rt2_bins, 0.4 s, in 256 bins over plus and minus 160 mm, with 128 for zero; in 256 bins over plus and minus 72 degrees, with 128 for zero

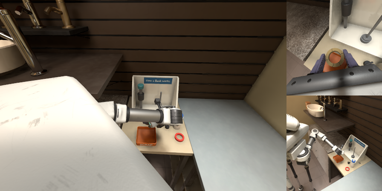R 543 397 987, 5 71 -70, 100 -7 0, 56. Base. Head 50 36. Camera 226 67 1493, 52 62 -59, 77 -64 0

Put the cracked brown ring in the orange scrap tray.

0 112 122 75 128 129 134 138 128 128 128 128 128
